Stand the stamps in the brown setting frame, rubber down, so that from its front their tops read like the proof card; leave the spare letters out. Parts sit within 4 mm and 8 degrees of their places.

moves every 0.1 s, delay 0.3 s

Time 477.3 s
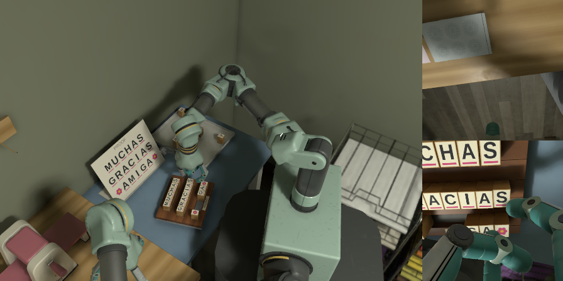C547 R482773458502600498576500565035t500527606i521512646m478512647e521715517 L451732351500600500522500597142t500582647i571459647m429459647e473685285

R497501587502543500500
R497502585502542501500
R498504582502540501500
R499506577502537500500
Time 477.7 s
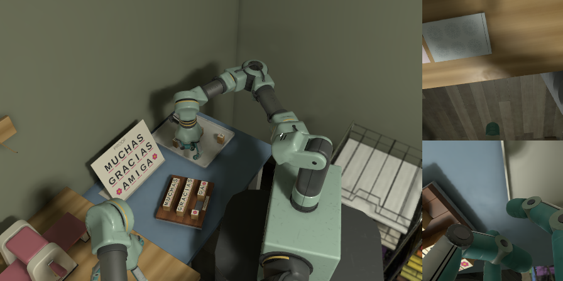C547 R481773487501600498597499522035t500527606i521512646m478512647e540717525 L451732351500600500522500597142t500582647i571459647m429459647e473685285

R499507569501533500500
R499506556501527500500
R499504541501521501500
R500502525502513500500
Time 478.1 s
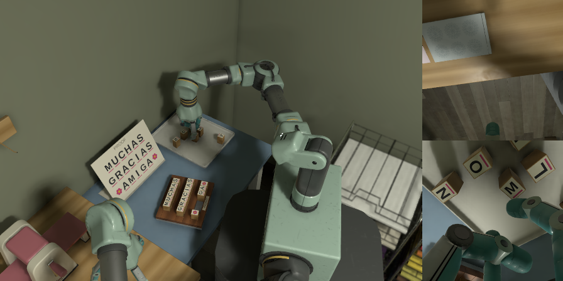C547 R480775514500600499597500476035t500527606i521512646m478512647e549719528 L451732351500600500522500597142t500582647i571459647m429459647e473685285

R501501512501507500500
R501499504
hold
hold
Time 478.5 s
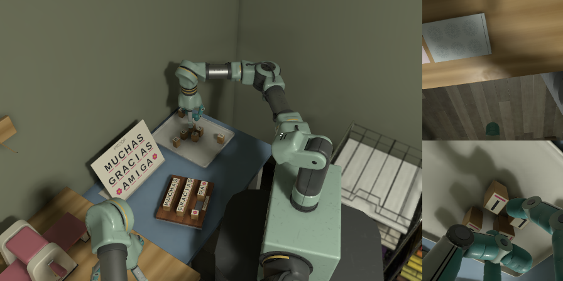C547 R479777530500600499587500452035t500527606i521512646m478512647e550720528 L450732351500600500522500597142t500582647i571459647m429459647e473685285

hold
hold
hold
R500498498
R500498497
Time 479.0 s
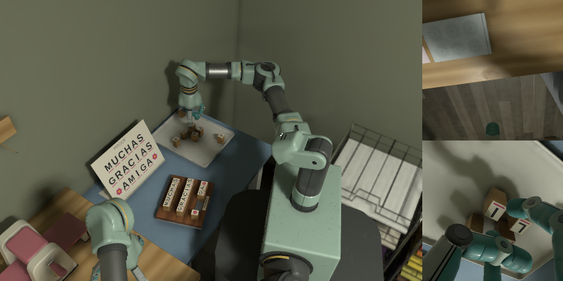C547 R479777532500600500586500449035t500527606i521512646m478512647e550720528 L451732351500600500522500597142t500582647i571459647m429459647e473685285

hold
hold
hold
hold
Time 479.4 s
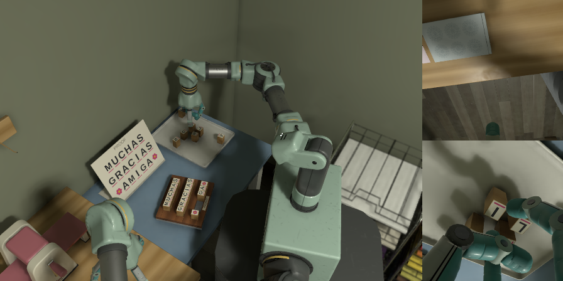C547 R479777531500600500586500450035t500527606i521512646m478512647e550720528 L451732351500600500522500597142t500582647i571459647m429459647e473685285

R500503500
R499508500501499500500
R499512500
R499512500
R500510500
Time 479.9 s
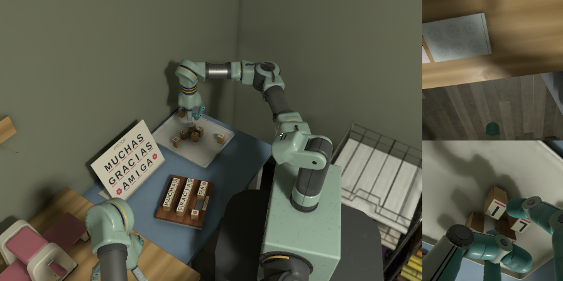C547 R479777531500600500586500450035t500527606i521512646m478512647e550720528 L451732351500600500522500597142t500582647i571459647m429459647e473685285

R500508499
R501504499
hold
hold
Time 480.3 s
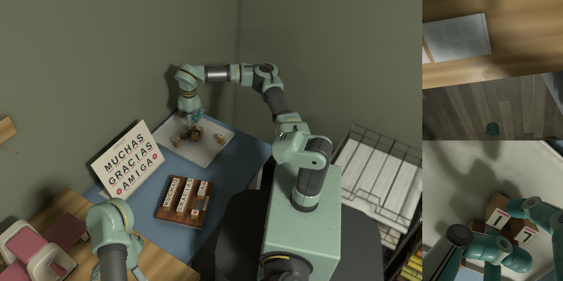C547 R479782532500600500587500450035t500527606i521512646m478512647e549722528 L450732351500600500522500597142t500582647i571459647m429459647e473685285

hold
Ri496498500m505497500
hold
hold
Ri497498500m504498499
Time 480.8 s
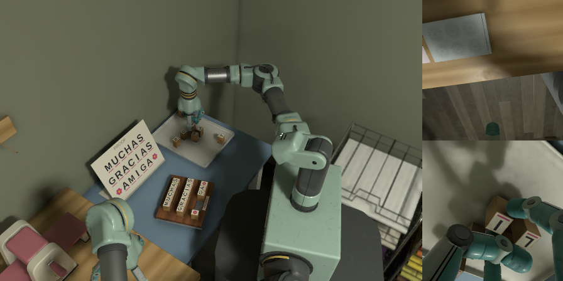C547 R479783532500600500587500450035t500527606i521512646m478512647e549722528 L451732351500600500522500597142t500582647i571459647m429459647e473685285

Ri495498500m506498498
Ri493497500m507498498
Ri491497499m509499497
Ri489498497m509499497
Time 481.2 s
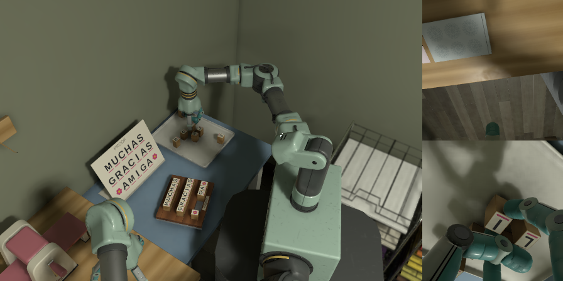C547 R479783532500600500587500450031t500527606i519510647m481510647e549722528 L451732351500600500522500597142t500582647i571459647m429459647e473685285

Ri488499495m510500496
hold
hold
hold
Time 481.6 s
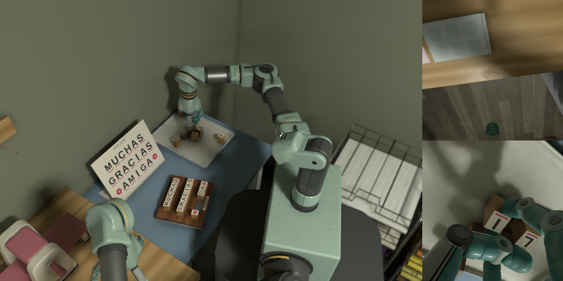C547 R479783532500600500587500450029t500527606i518508649m482509647e549722528 L451732351500600500522500597142t500582647i571459647m429459647e473685285

hold
R501492499
R501484499
R501472499
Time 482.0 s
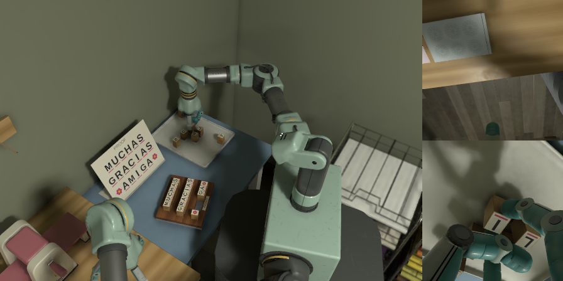C547 R479783532500600500587500450029t500527606i517508648m482510647e549722528 L451732351500600500522500597142t500582647i571459647m429459647e473685285

R501464497500501500500
R501461492500503500500
R502464484500506500500
R504473468500512500500
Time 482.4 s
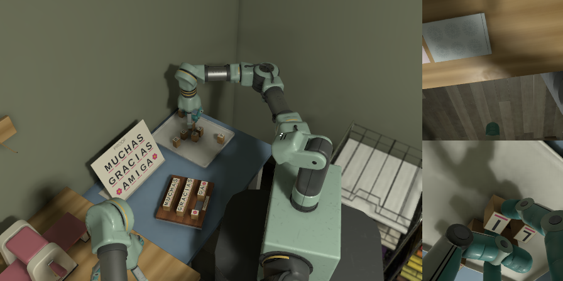C547 R479779532500600500587500450029t500527606i517508648m482510647e549721528 L451732351500600500522500597142t500582647i571459647m429459647e473685285

R506483453500519500500
R509492438500525500500
R511496428500529500500
R512498422499531500500e486501497
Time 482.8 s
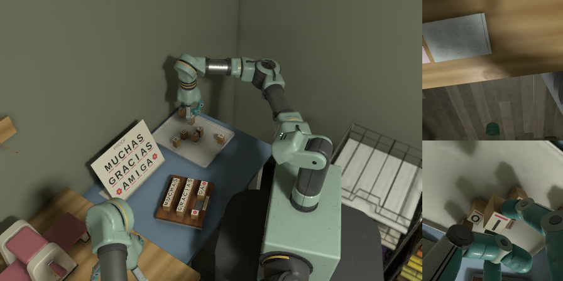C547 R479768527500600500584500445029t500527606i517508648m482510647e549717528 L451732351500600500522500597142t500582647i571459647m429459647e473685285

R512498419499533500500
R512499418499534500500
R512499417499534499500
R512500416499534499500
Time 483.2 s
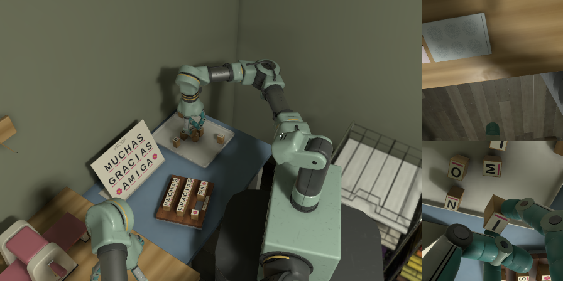C547 R482766506500600501564501423029t500527606i517508648m482510647e548718527 L451732351500600500522500597142t500582647i571459647m429459647e473685285

R512501416499533500500
R512503418499532500500
R512504422499531500500
R511505429499529500500
